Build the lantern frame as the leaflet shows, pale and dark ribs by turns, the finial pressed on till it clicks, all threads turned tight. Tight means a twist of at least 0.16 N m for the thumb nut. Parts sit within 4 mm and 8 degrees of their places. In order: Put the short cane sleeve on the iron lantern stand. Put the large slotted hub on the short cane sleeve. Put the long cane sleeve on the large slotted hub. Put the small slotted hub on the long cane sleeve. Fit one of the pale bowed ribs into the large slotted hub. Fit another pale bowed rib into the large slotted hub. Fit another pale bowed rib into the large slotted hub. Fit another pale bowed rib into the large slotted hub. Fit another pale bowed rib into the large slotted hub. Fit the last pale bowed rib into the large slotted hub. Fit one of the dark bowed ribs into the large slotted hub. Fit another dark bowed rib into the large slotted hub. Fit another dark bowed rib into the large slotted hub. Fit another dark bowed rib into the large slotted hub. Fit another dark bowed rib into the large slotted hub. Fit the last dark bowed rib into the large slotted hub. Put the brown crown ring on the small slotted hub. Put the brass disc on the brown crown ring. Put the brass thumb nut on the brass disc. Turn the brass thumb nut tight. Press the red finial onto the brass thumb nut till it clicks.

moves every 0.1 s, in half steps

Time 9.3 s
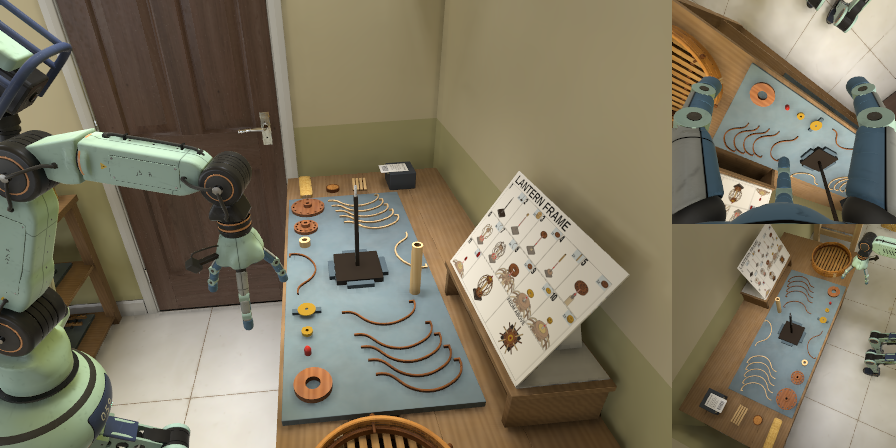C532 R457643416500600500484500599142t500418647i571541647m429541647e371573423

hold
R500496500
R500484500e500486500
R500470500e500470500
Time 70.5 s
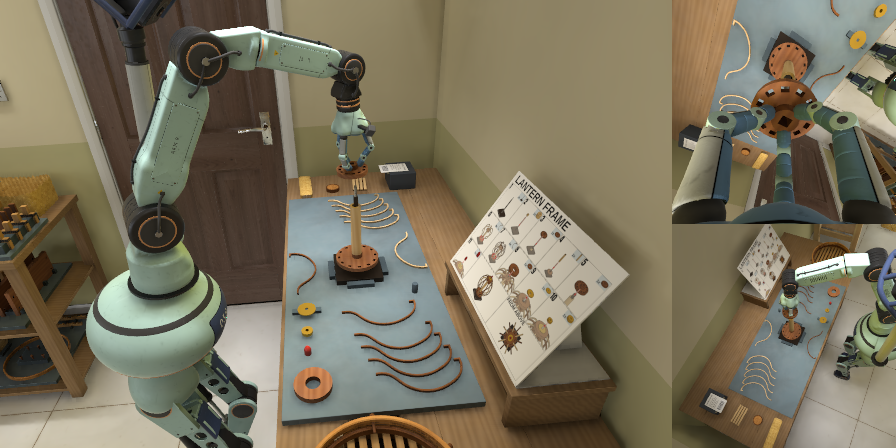C532 R513624524502600502400502493025t500480645i518510646m483510645e436543481

R508518485496500504500
R503508494
hold
hold
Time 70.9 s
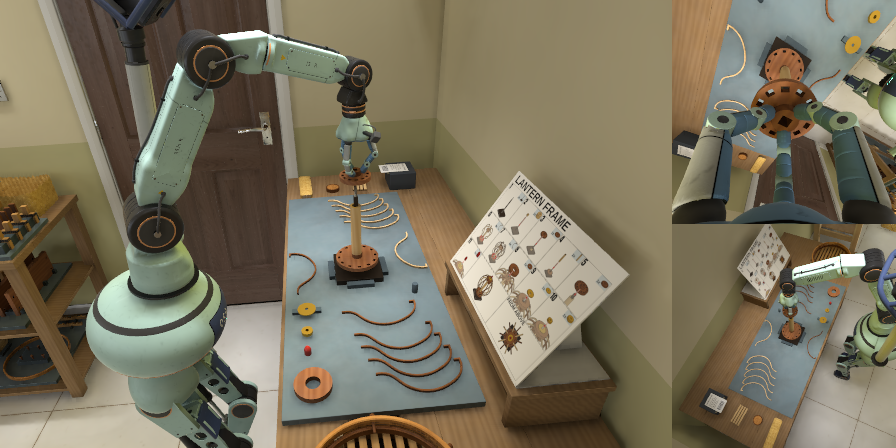C532 R514626521500600500400500493025t500480645i518510646m483510645e439544482

Ri481489490
hold
hold
R500514502
R498526502498498500500
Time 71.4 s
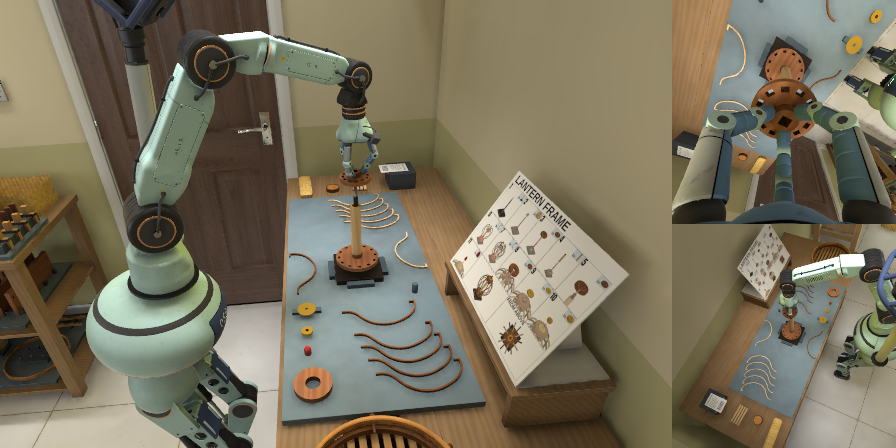C532 R514627522500600500400500493024t500480645i518510646m482510645e439544482

R498534500
R500536500
R500538500
R500536500
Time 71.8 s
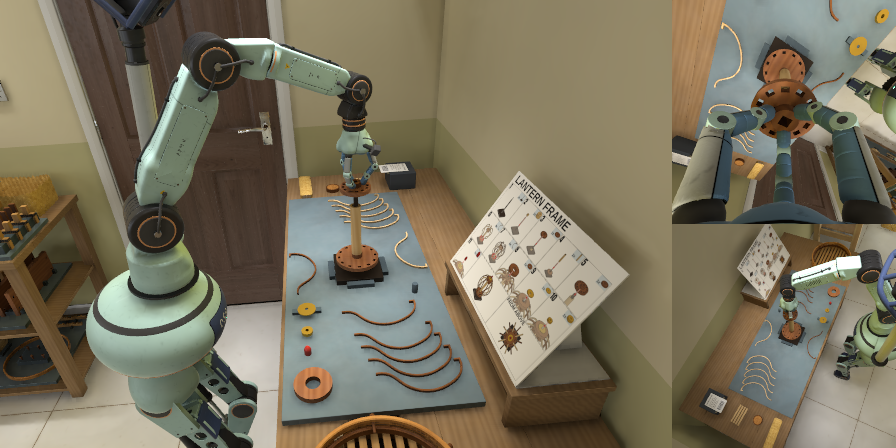C532 R514636522500600499400500492024t500480645i518510646m482510645e441545483

R500530500
R500526500
R500522498
R500516500
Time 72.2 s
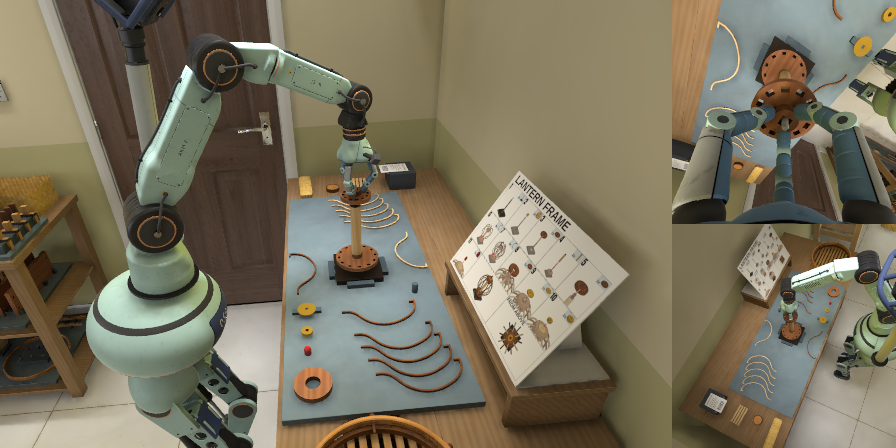C532 R514641522500600499400500492024t500480645i518510646m482510645e442546484

R500508500
R500504500
hold
hold
hold
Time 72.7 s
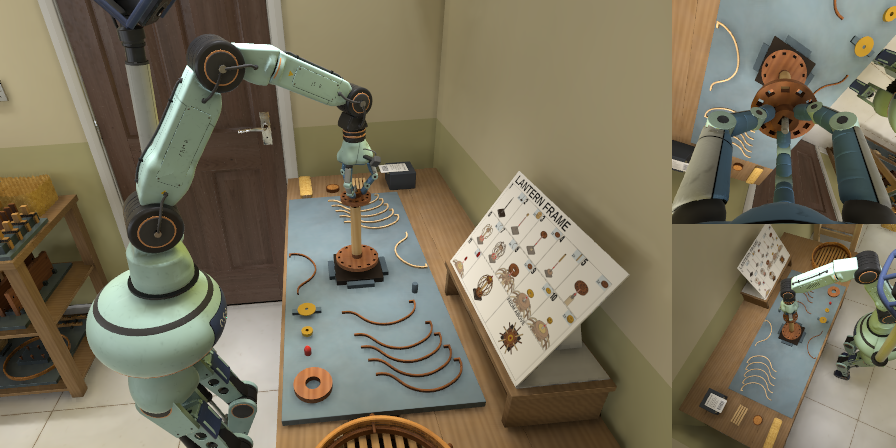C532 R514642522500600499400500492024t500480645i518510646m482510645e443546484

R500508500
R500516500
R500520500500500502500
R500518500
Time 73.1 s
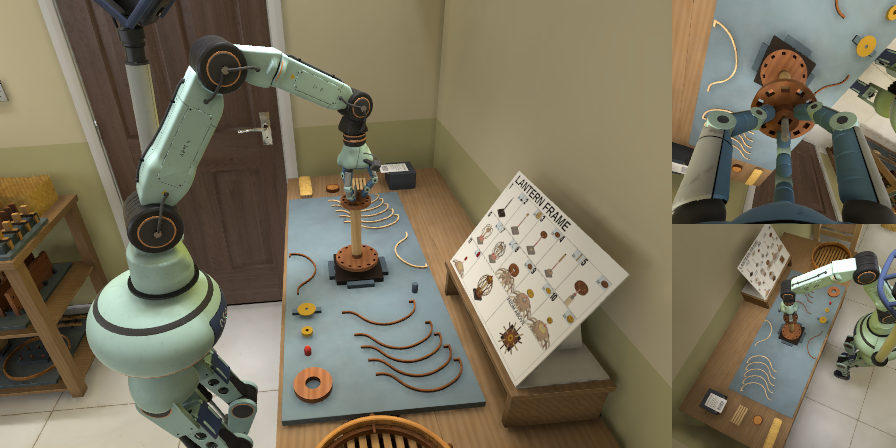C532 R514645522500600499400500492024t500480645i518510646m482510645e444547484

R500512500
R500506500500498500500t500514494i481489489m518491491
hold
hold
hold
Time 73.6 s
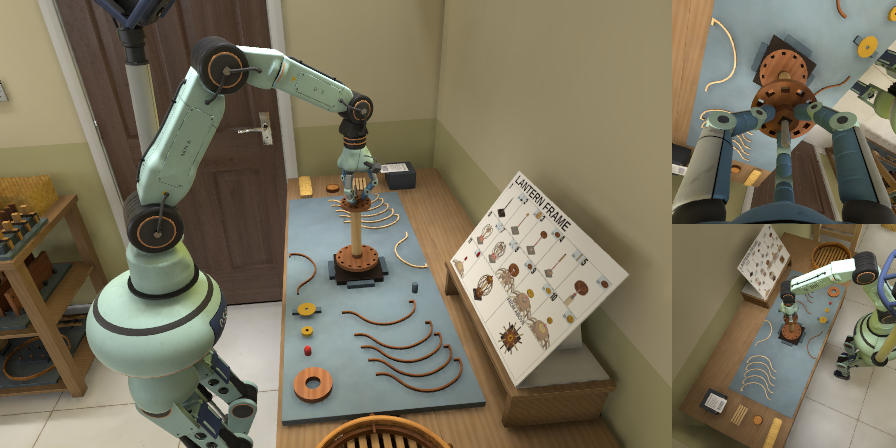C532 R514647522499600499400499491025t500480646i518511646m482510646e444548485

Rt500507497i490494495m510495496
Rt500500499i500499500m501500500
Rt500498500i502501500m498501500
Rt500496500i503502500m497502500
Rt500491500i507504500m492505500
Rt500491500i508505500m492505500
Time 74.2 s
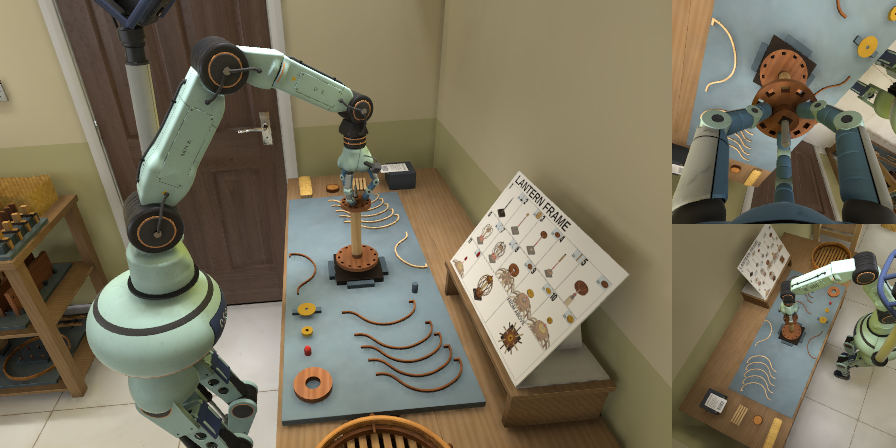C532 R514647522499600499400499491037t500473646i523513646m477513646e444548485

Rt500494501i506503501
hold
Rt500499501
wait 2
R500484500
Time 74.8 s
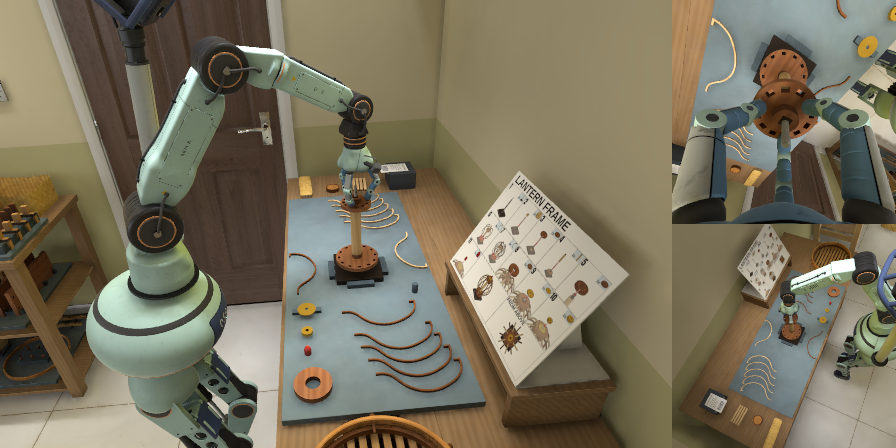C532 R514647522499600499400499491047t500469647i528516647m472516646e444548485

R500468500
R500450500
R500442500
R500448500
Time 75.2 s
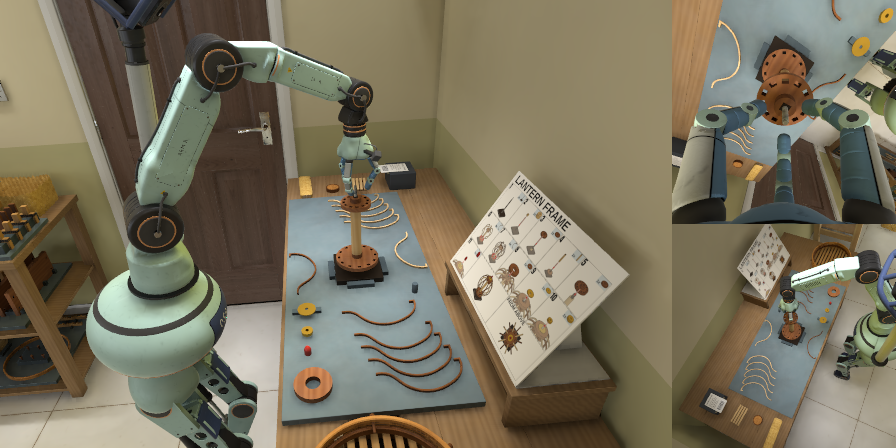C532 R514637522499600499400499491047t500469647i528516647m472516646e441546483

R500464500
R500480500
R500492500
R500498500
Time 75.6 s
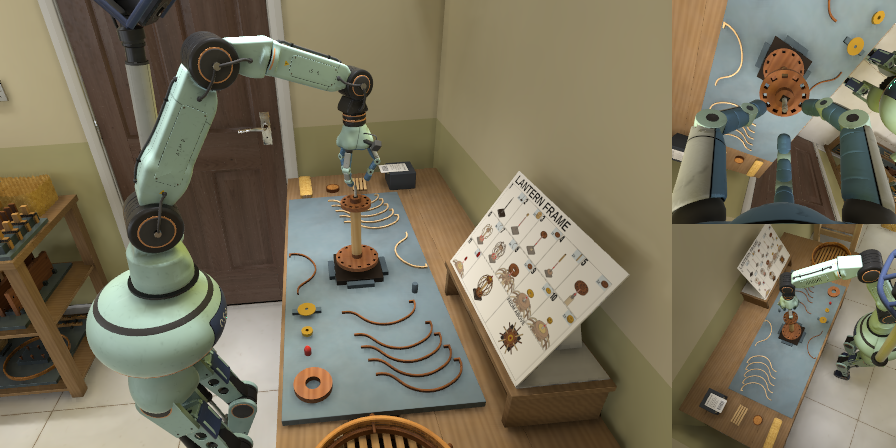C532 R514632522499600499400499491047t500469647i528516647m472516646e440545483

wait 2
Rt500497501i502501501m498501502
Rt500485504i512507503m488507504
Rt500470504i528516504m472516504
Rt500456500i537522500m463522500
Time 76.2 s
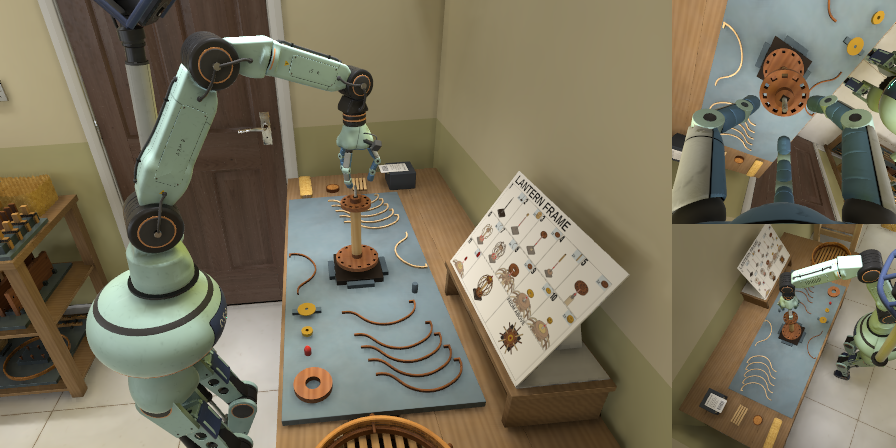C532 R514632522499600499400499491062t500460649i533519649m466519649e440545483

Rt500466497i533519496m467519496
Rt500478495i520512495
Rt500490497
hold
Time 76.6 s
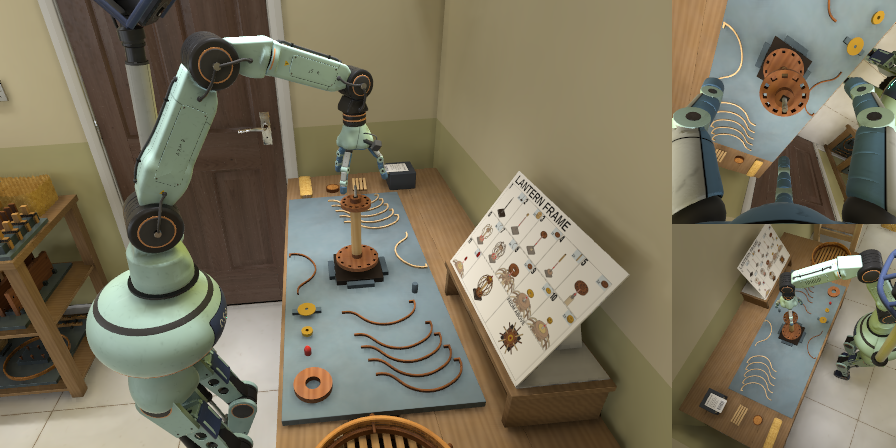C532 R514632522499600499400499491142t500419647i570540647m430541647e440545483

hold
Rt500501500
R500494500t500514500i490494500m511494500
R500484500t500513500
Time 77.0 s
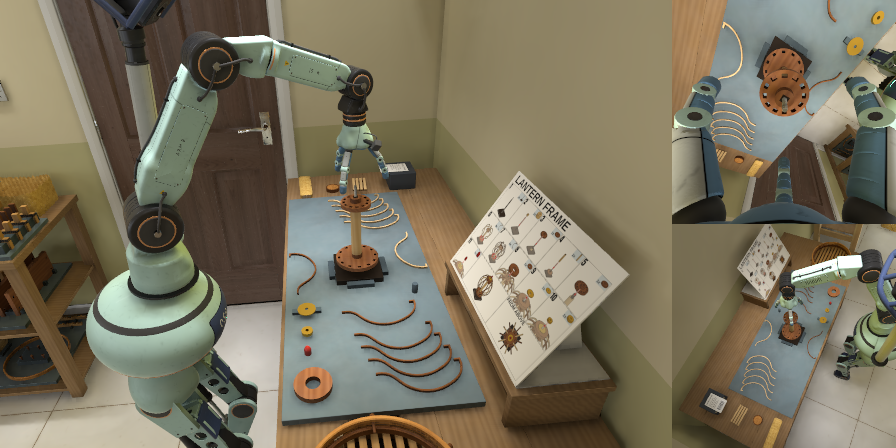C532 R514631522499600499400499491142t500420647i569540647m431540647e440545483

R500476500t500511500i490494500m510494500
R500474500t500507499i491495499m509495499
R500472500t500506500i490494500m510494500
R500470500t500505500i490494500m510494500
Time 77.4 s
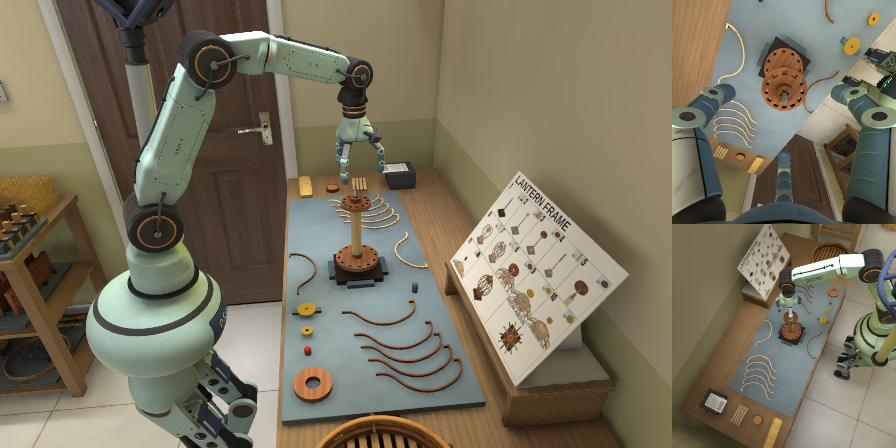C532 R514626522499600499400499491113t500434647i555532647m445532646e439544482

R500470500t500506500i490494500m511494500
R500470500t500507500i490494500m510494500
R500472500t500508500i490494500m510494500
R500476500t500508500i490494498m510494497
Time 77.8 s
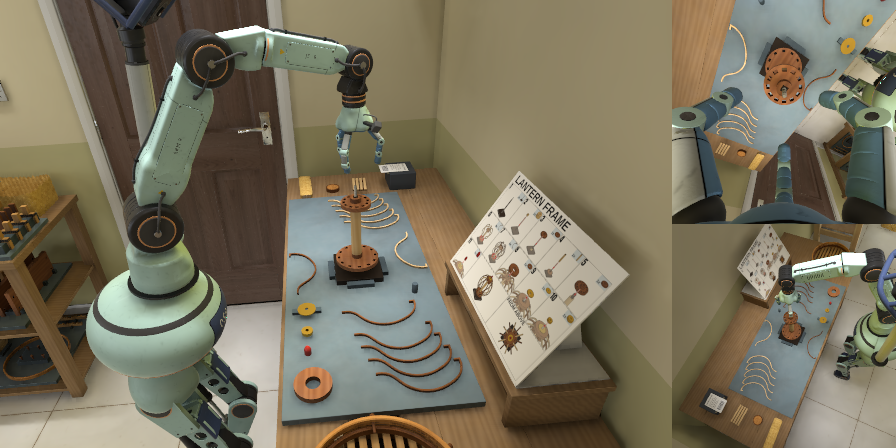C532 R514619522499600499400499491090t500442647i544525647m457525647e438543482

R500482500t500509500i490494494m510494493
Rt500509500i490494490m510494490
R500498500t500509500i489494488m511494489
Rt500511494i490495491m510494492
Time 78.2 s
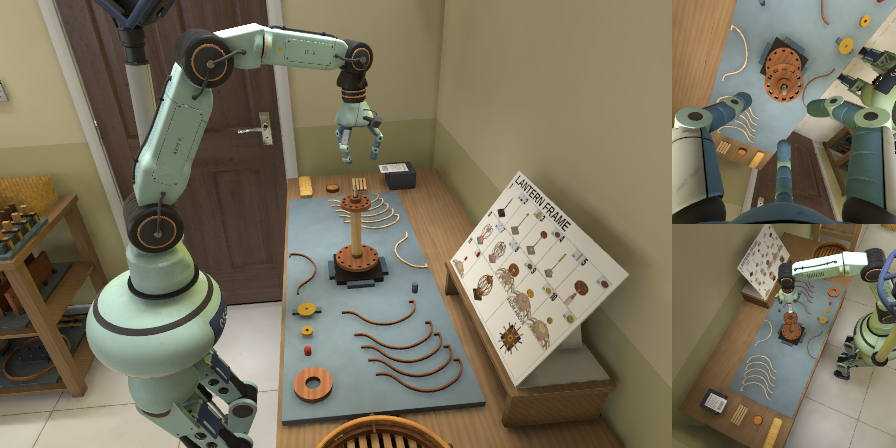C532 R514617522499600499400499491062t500452647i530517637m470517637e438543482

Rt500512490i491495495m509495495
Rt500512488i491495499m508495499
Rt500512491i495497500m505497500
Rt500509495i496497500m504498500
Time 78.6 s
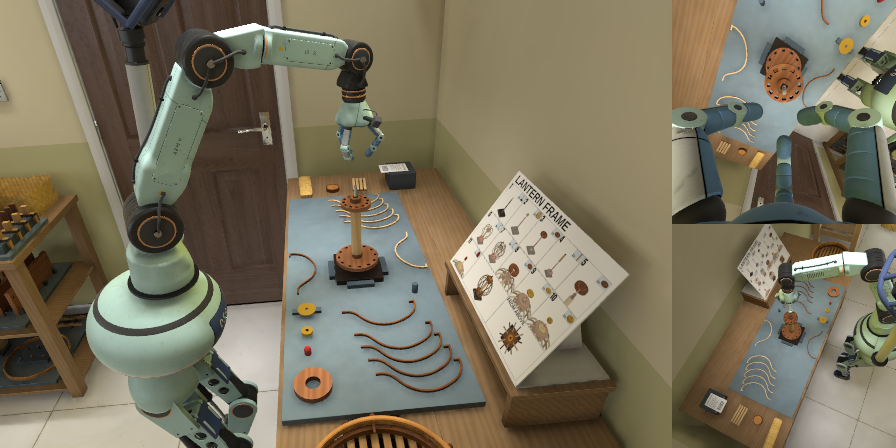C532 R514617522499600499400499491039t500466636i521512633m479512633e438543482

Rt500507498
Rt500505499
Rt500505500 B500503500
B501508500
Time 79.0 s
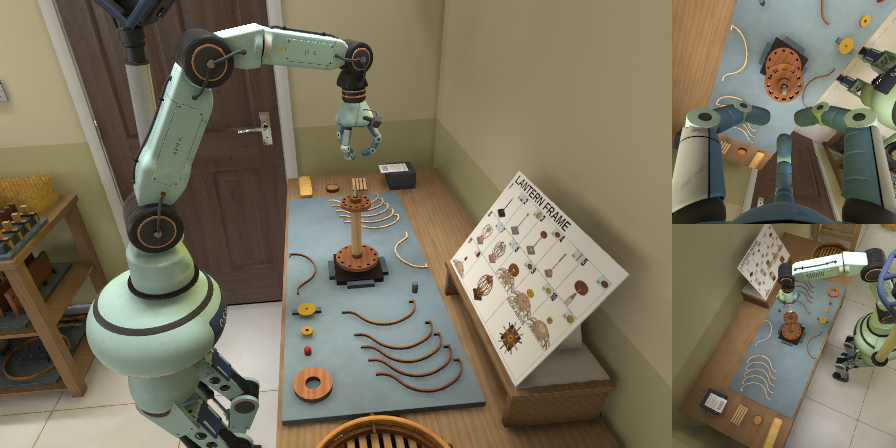C532 R514617522499600499400499491029t500476633i519510633m482511633e438543482

Rt500504499i497499498m503498498 B502514501
Rt500502500i499500500m500499500 B503518501
B504522501
Ri501501501m499501501 B505526501
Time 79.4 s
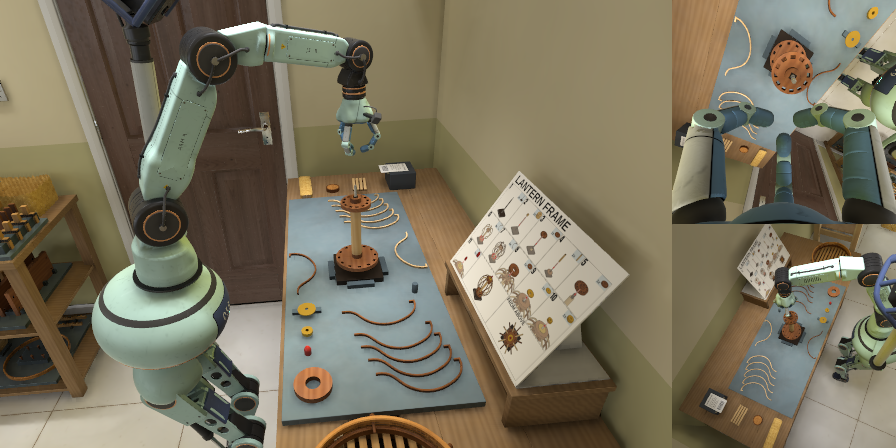C532 R515617530499600499400499491025t500479633i517510632m482510632e439543489

B505530501
R500500504 B506532501
B506534501
B506536501
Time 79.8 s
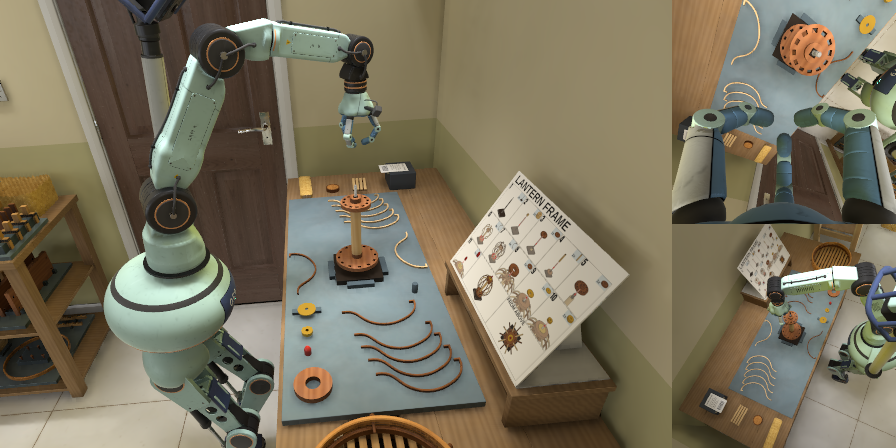C532 R516617544499600499400499491026t500479633i518511633m482511633e440543503

B506537501
B507538501
B507537501
B507537501
